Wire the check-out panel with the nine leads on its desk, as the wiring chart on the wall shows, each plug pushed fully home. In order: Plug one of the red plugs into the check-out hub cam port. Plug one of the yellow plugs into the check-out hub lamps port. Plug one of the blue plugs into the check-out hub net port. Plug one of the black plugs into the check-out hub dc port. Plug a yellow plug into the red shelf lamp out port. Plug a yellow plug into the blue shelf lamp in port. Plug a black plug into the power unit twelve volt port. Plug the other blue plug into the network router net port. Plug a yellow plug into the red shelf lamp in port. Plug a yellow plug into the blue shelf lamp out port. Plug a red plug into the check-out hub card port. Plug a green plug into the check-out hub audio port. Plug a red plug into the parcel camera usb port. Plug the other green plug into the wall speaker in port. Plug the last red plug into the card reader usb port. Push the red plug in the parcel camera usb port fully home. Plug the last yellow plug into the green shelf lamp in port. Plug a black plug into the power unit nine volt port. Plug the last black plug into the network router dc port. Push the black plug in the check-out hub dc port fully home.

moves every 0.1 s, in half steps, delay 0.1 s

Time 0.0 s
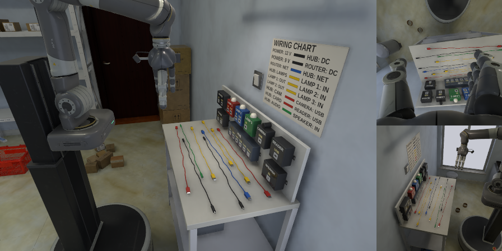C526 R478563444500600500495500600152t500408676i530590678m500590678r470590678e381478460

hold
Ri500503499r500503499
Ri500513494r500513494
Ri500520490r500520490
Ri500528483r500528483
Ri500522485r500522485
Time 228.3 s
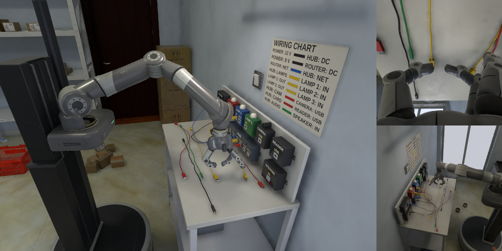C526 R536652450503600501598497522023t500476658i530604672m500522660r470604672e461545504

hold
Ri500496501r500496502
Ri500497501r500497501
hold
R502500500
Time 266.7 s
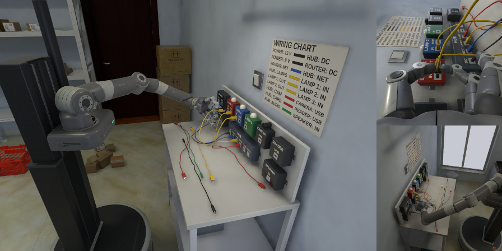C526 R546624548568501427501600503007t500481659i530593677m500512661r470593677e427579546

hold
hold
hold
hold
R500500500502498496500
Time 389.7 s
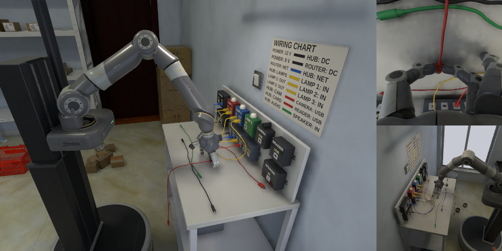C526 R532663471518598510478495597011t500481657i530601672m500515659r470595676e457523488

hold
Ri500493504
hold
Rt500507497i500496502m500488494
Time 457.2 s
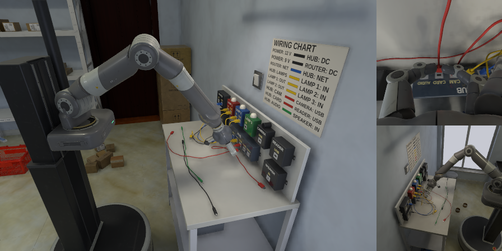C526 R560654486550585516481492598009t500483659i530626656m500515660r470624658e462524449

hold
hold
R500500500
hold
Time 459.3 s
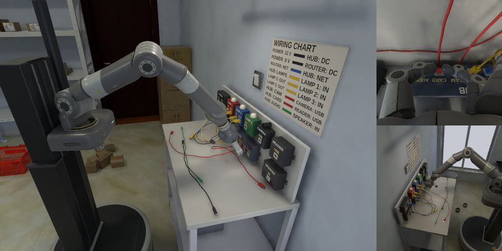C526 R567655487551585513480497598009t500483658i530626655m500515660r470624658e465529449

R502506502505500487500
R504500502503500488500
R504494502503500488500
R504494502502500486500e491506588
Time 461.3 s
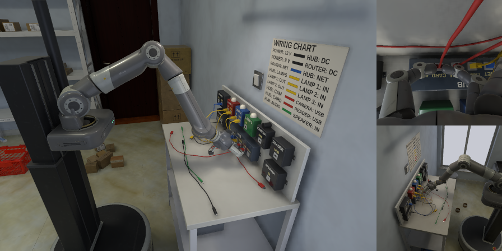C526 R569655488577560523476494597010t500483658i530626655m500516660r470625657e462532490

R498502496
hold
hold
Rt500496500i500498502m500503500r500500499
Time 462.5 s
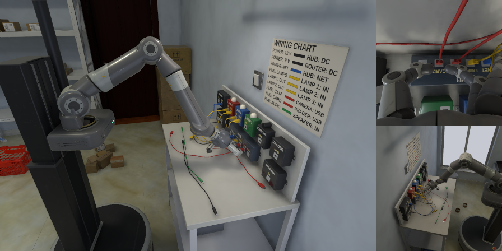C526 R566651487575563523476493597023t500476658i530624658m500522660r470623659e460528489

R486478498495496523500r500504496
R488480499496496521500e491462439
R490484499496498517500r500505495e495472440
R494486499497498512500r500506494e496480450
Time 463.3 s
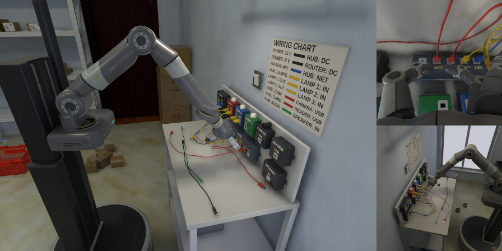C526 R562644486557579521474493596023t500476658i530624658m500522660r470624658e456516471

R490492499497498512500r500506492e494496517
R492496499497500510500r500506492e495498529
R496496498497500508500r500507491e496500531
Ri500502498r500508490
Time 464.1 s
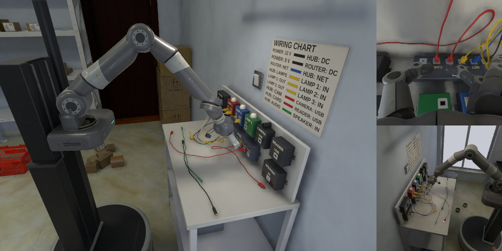C526 R560642486549585520473493596023t500476658i530623659m500522660r470629652e455515476

R500500500r500507490
Rr500506491
R496500498r500506491
R489500491504504500500r500505492
R479498480506510497500r500505492
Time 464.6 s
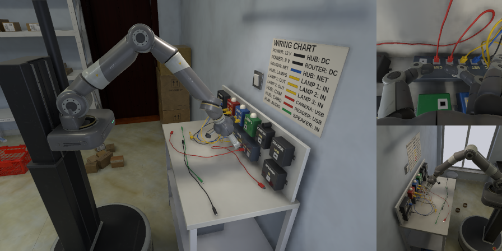C526 R560642486549585520473493596023t500476658i530623659m500522660r470631650e455515476

R468498470510516497500r500505492
R461498464512520497500r500505492e484474421
R461498464510520497500r500505492e483478428
R466498470506518499500r500504493
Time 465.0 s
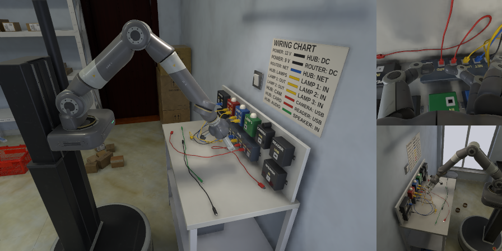C526 R553642480553583519485487598023t500476658i530623659m500522660r470632650e452510465

R469500476504516502500r500504493
R468500472504518502500r500504493
R459500461502526502500r500504493
R452500455500532504500r500504494
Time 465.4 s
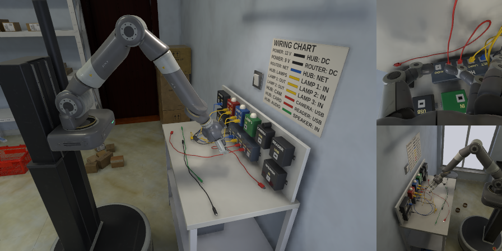C526 R546642474555582514500483599023t500476658i530623659m500522660r470632650e448506463

R450500456499536506500r500504494
R452500453499536506500r500503495
R450500454499536506500r500498501
R450500456497536506500r500496504
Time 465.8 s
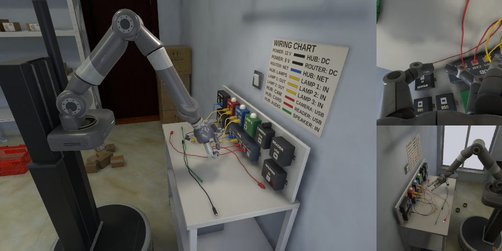C526 R535642463554584500526483595023t500476658i530623659m500522660r470632650e443503473

R452500455497536506500r500497503
R454500457495536507500
R454500457493536507500r500501499
R459500461493536507500
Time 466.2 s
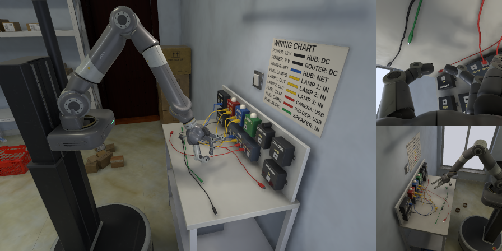C526 R524642453548586485551486585023t500476658i530623659m500522660r470624657e439501481

R459502463491536507500
R466508468491530505500
R475522477492522503500
R486532486494514503500
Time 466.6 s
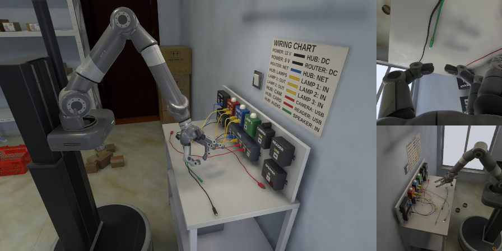C526 R515643444539587469572493569023t500476658i530623659m500522660r470624658e437502490

R493530493
R498522498498502500500
R500514500
R502508502
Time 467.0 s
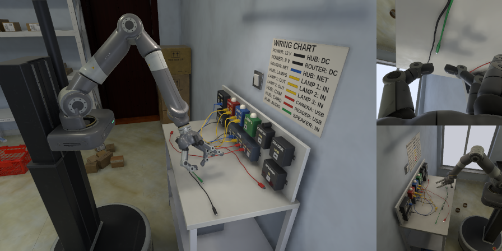C526 R513649442535587464576495564023t500476658i530623659m500522660r470624658e440508496

hold
hold
R498508500500504500500t500502500i500502498m500497500r500501499
R498518502500508500500t500502499i500501499m500497499
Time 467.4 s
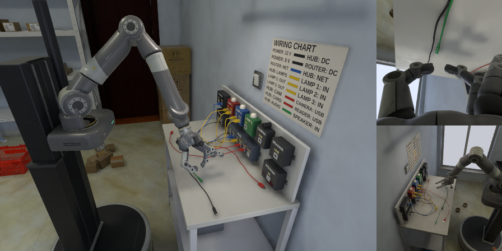C526 R513650442535586464576495564023t500476658i530623659m500522660r470624658e441509496

R500532504500514502500t500506497i500499501m500490495r500498501
R502540504500518502500t500501499i500502498m500498499r500502498
R502540502500516500500t500504498i500500499m500493497r500500499
R500536502500512500500t500501502i500503497m500502503r500505495
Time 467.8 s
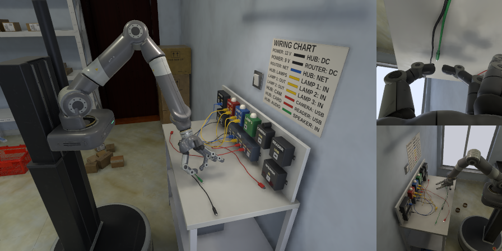C526 R513656443531587461583496556012t500480656i530622660m500515657r470619662e445514499

R498532502500508500500t500501500i500502498m500498500r500504497
R500528500500504500500t500500502i500503497m500503503r500503497
R500522502i500503497r500505496
R498516500i500504496r500504497
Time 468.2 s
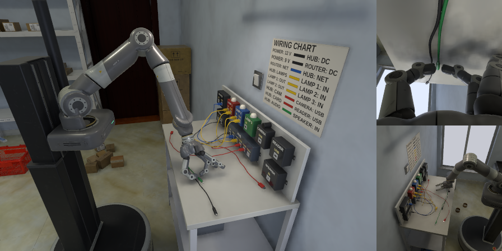C526 R513664443528587459586496550011t500481657i530621661m500515659r470621660e449521502

R500516500i500504496
R500516502i500504496m500501500
Rt500499501i500504496
Ri500504496
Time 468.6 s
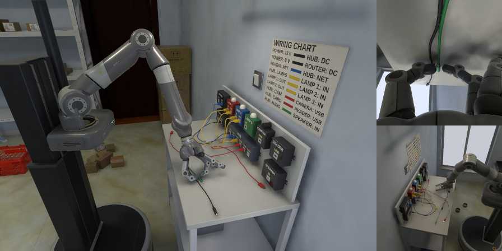C526 R513665443530587460586494550012t500481657i530623659m500517660r470624658e450522502

Rt500498502i500504496
R502512504i500504496
Rt500497503i500503496
Rt500502503i500501498m500495500
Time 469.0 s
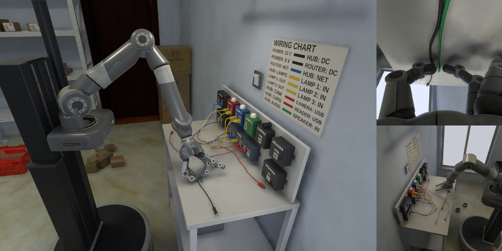C526 R513665443529587460586494550013t500481656i530625657m500517660r470623658e450522502

Rt500503502i500500499
Rt500498502i500499500m500495500
Rt500498501m500495500
Rm500495500
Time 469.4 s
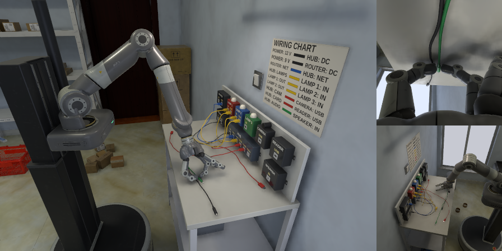C526 R513665443529587460586495550007t500482657i530625657m500513660r470623658e450522502

Rm500495500
R500512502496500502500m500494499
Rm500494500
R500510502t500501501m500498499r500501499
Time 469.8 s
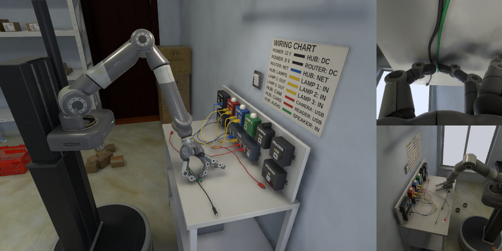C526 R513665443529587460586494550003t500481656i530624657m500507660r470623658e450522503

R500504502t500507498i500498502m500489493r500499501
R500494502t500513495i500495505m500481486r500495504
R500480502t500516492i500491507m500476482r500492507
R498468498t500516491i500490508r500491507
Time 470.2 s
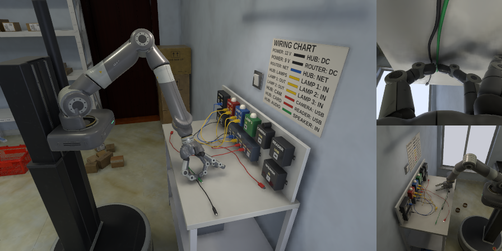C526 R513664443529587460586494550002t500481658i530622660m500506661r470621660e449521503

R500456498t500516492i500492506m500477484r500492506
R500452500t500512493i500492505m500482488r500492506
R500458500t500509496i500492505m500487492r500492505
R500470500i500492505
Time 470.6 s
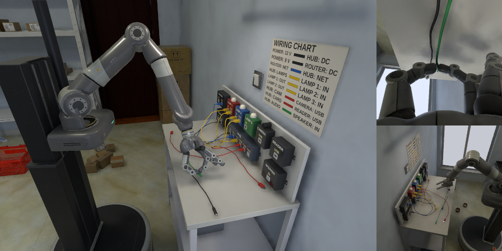C526 R513655443529587459586496551002t500482659i530611668m500507661r470611668e445514500

R500486498i500492505r500497502
Rr500496502
hold
hold
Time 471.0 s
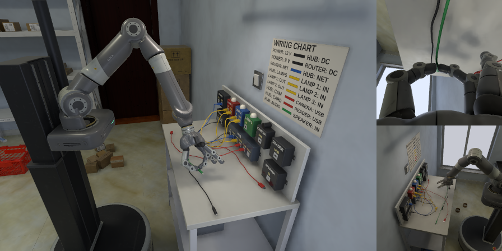C526 R513651443528587459586496551002t500482659i530601674m500507661r470605672e442511498

R507496505500494500500r500497501
R513490510500488502500i500500499r500496502
R522484515502482502500
R530480518502476502500t500509494i500499500m500486491r500496502
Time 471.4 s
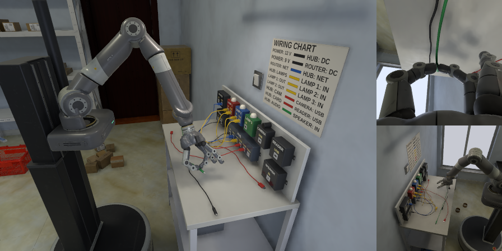C526 R515650444530587460584496554002t500482659i530600675m500507661r470600674e442510497

R537478524502470502500t500511493i500496502m500483489
R542480529504466502500t500512492i500495502m500481487
R542486529504466503500t500514491m500479485
R540492527504464503500t500515490m500477483r500499500
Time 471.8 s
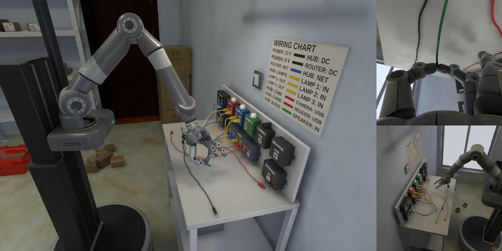C526 R523646450536588469570497571002t500482659i530596676m500507661r470596676e442506489

R542498527504464502500t500517489m500475482
R542500529504464502500r500499500
R542500529504464502500
R542498527504464502500
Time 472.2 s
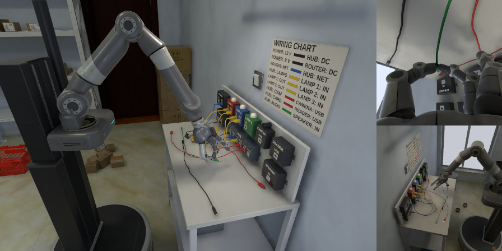C526 R532645457541589481548496587001t500482659i530594676m500506661r470595676e445505477

R540500527504464503500
R540500527506464503500
R542504527506464499500
R542508527508464497500
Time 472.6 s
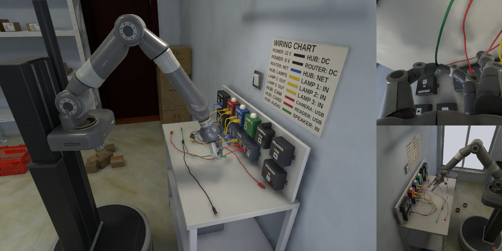C526 R541645463542591495523495597001t500482660i530594676m500506661r470595676e449507460

R538516528509466495500
R537522524509466491500
R535526524509468489500
R537526524509472489500
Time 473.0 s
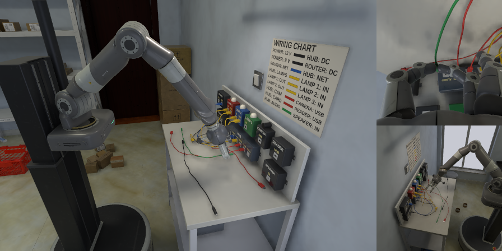C526 R550648469545589510496490599001t500481660i530594676m500506661r470595676e454515443

R543524519507480491500
R546522513505490495500
R535518510t500518487m500477484
R523512507t500518489m500476484r500499500
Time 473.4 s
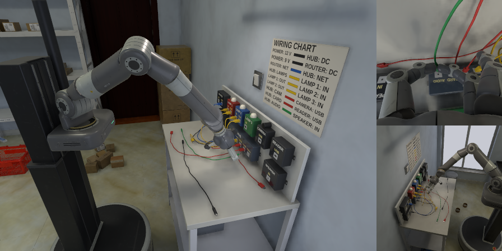C526 R559653474547586521481487597001t500481660i530594676m500505661r470595676e459527433

R513504505t500516490i500499501m500478486
R508502503t500513492i500497501m500483490r500497501
Rt500512493m500487492r500498501
Ri500499500r500500501
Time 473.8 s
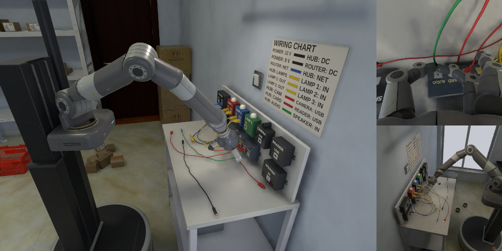C526 R563654475547585522480486597001t500481661i530594677m500505661r470593676e461530432

Ri500501500r500501500
hold
Ri500508497r500509496
Ri500514492r500514492
Ri500514492r500514492
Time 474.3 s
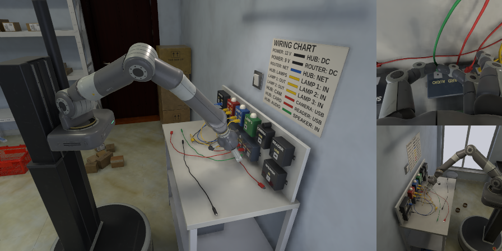C526 R563654475547585522480486597001t500481661i530595676m500505661r470595676e461530432

Ri500514491r500514491
Ri500514491r500514491
Ri500513491r500513490
Ri500511492r500511491
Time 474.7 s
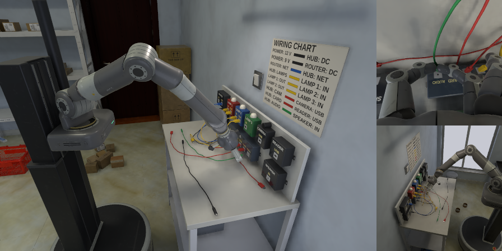C526 R563654475548585522481486597001t500481661i530613666m500505661r470613666e461530433

Ri500509492r500509493
hold
hold
hold
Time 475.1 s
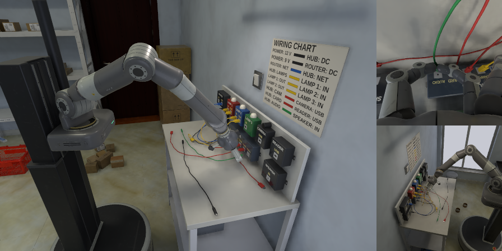C526 R563654475548585522481486597001t500481661i530625657m500505661r470626656e461530433

R506498503500510502500
R513496505498520504500
R517496506498514502500
R517498504
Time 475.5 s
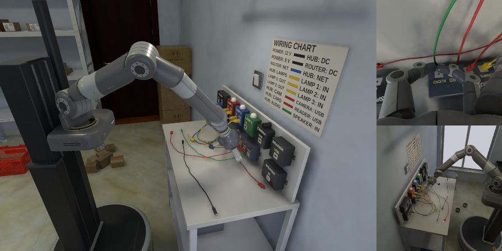C526 R565654475548586518488486598000t500481661i530626655m500504660r470626655e462529438

R514502500
R513504505
R511502507
R512498503
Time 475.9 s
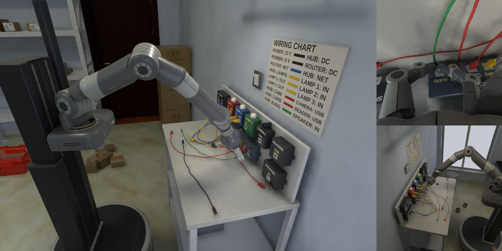C526 R568655476548586517490486598000t500481661i530626655m500504660r470627655e463531439

hold
R508498503r500501499
Rr500502498
Rr500502497
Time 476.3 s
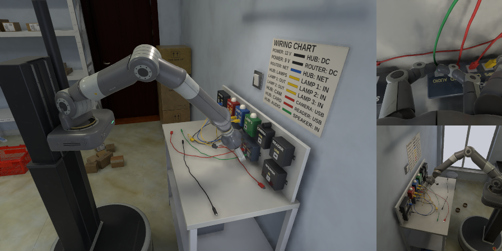C526 R568655476548586518488486598000t500481661i530626655m500504660r470627655e464532438

R504498503
R494498501
R482498498
R477498495498504504500r500495505
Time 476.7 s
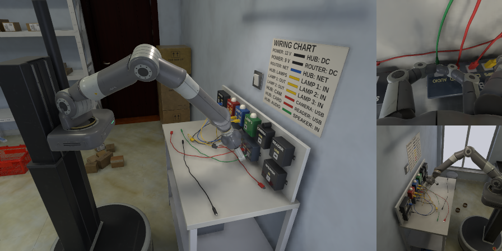C526 R568654476548586518488486598000t500484659i530626655m500502658r470626655e463531438

R477498495499502506500r500497503
R483500494r500498502
R492502497r500502498
R496500498500500502500
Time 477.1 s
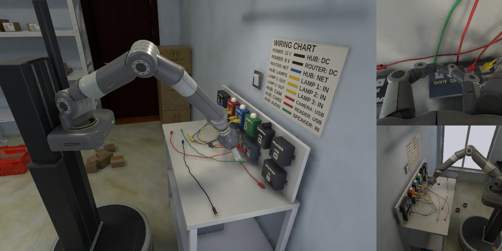C526 R563654475546587517490487599000t500484659i530626655m500502658r470623658e462528439

Rr500502499
hold
hold
R490496499t500502499i500499502m500510502r500498502
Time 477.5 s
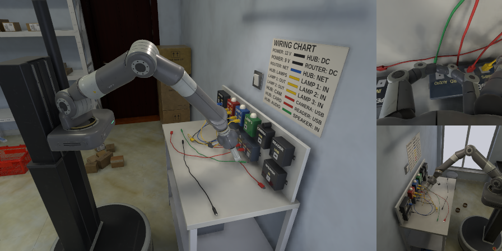C526 R563654475545587517490486599000t500484659i530626655m500502658r470627655e462528438

R475488495t500493500m500519502
R458480489500494498500t500489499m500522502
R448478488500488498500
R461486491498478498500
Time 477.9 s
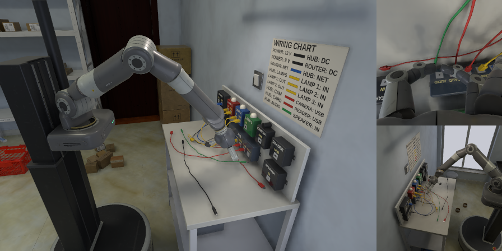C526 R558652474546587517488487598014t500480659i530625656m500517660r470625657e459524437

R477496497498470496500
R488504497498466496500
R492502497497466494500
R492500499497466494500
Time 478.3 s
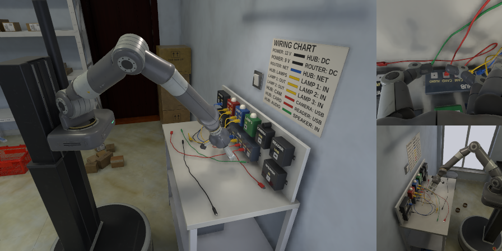C526 R551650473544587525468490594028t500473658i530625657m500525661r470625657e454524425

R492502499497466494500
R494502499500466496500
R494500499500468496500
R494500499500474496500
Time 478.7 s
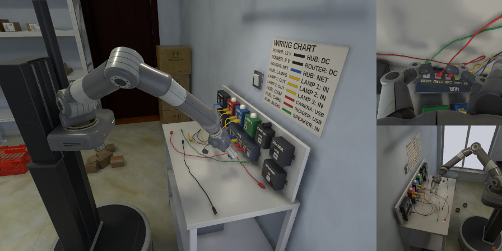C526 R550651473540585534444493583029t500473658i530625657m500525661r470625657e452533411

R494500501500480496500
R498502500500486498500
R498502500500492498500
hold
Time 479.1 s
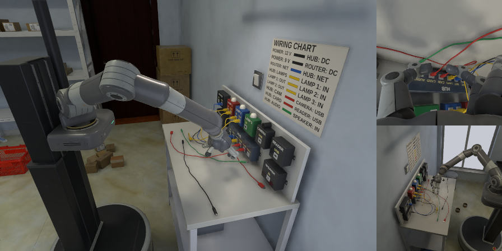C526 R549650473536585539431496572029t500473658i530625657m500525661r470625657e450540405

R498500500500498500500
hold
R500500500
hold
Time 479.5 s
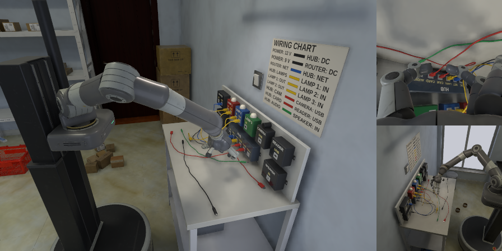C526 R548651472536585540430496571029t500473658i530625657m500525661r470625657e450540404

hold
R504508503
R511520509
R518532514500500502500
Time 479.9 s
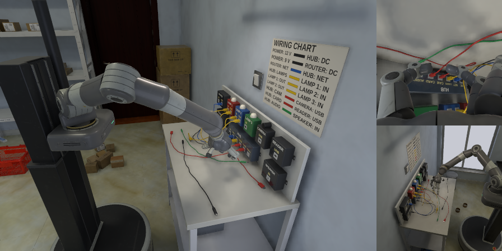C526 R549652473535585540430496571029t500473658i530625657m500525661r470625657e451541404

R522538515502500502500
R520538514
R515534508
R509528507
